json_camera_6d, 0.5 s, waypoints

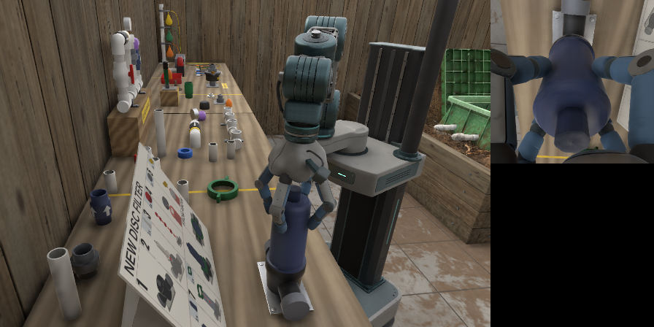R 90 99 661, -4 90 43, -85 -26 47, 67, tips 0 -42 157, 42 0 157, 0 44 157, -44 0 157. Base. Camera 558, 4 -90 -43
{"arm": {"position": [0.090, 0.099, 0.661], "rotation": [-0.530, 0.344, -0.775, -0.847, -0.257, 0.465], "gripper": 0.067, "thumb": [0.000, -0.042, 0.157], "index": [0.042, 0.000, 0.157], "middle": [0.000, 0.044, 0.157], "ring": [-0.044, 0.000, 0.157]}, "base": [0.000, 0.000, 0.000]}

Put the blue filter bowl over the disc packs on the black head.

{"arm": {"position": [0.090, 0.099, 0.660], "rotation": [-0.530, 0.344, -0.775, -0.847, -0.257, 0.466], "gripper": 0.081, "thumb": [0.000, -0.050, 0.157], "index": [0.050, 0.000, 0.157], "middle": [0.000, 0.051, 0.157], "ring": [-0.051, 0.000, 0.157]}, "base": [0.000, 0.000, 0.000]}
